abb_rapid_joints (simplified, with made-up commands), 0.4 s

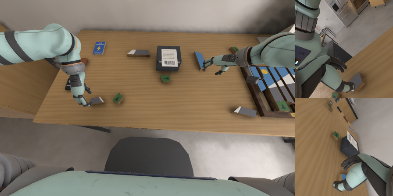R joints 81 95 -76 118 109 -40 -16, 510 -275 867, 19 -10 -98, 48 88 0, 43, tips 12 12 104, 20 67 105, 5 67 106. L joints 89 84 -79 121 163 -111 -78, 351 263 867, 0 0 -100, 98 21 0, 40, tips 13 -13 105, 20 -66 106, 5 -66 105. Torso joints 153. Base. Camera 192 6 1239, 41 3 -91, 5 -100 -1
T_ROB_R: MoveAbsJ [81.3,95.1,-76.0,118.1,109.1,-40.3,-15.6], v10, fine, tool0;
T_ROB_R: g_MoveTo 42.6;
T_ROB_R: Set_thumb [12.4,11.9,104.5];
T_ROB_R: Set_index [19.8,67.3,105.4];
T_ROB_R: Set_middle [5.1,67.0,105.5];
T_ROB_L: MoveAbsJ [88.7,83.7,-78.9,120.8,163.0,-111.3,-78.4], v10, fine, tool0;
T_ROB_L: g_MoveTo 40.3;
T_ROB_L: Set_thumb [12.8,-13.0,104.8];
T_ROB_L: Set_index [20.2,-65.8,105.5];
T_ROB_L: Set_middle [5.2,-66.0,105.2];
Set_torso [152.6];
Set_base [0.0,0.0,0.0];

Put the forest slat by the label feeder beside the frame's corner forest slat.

T_ROB_R: MoveAbsJ [81.3,95.0,-76.1,118.0,109.1,-40.4,-15.7], v10, fine, tool0;
T_ROB_R: g_MoveTo 42.8;
T_ROB_R: Set_thumb [12.4,11.8,104.5];
T_ROB_R: Set_index [19.9,67.5,105.6];
T_ROB_R: Set_middle [5.0,67.5,105.6];
T_ROB_L: MoveAbsJ [88.6,83.6,-78.9,120.7,163.1,-111.4,-78.4], v10, fine, tool0;
T_ROB_L: Set_thumb [12.9,-13.0,104.8];
T_ROB_L: Set_index [20.2,-65.9,105.5];
T_ROB_L: Set_middle [5.2,-65.7,105.2];
Set_base [-0.1,-0.2,0.0];
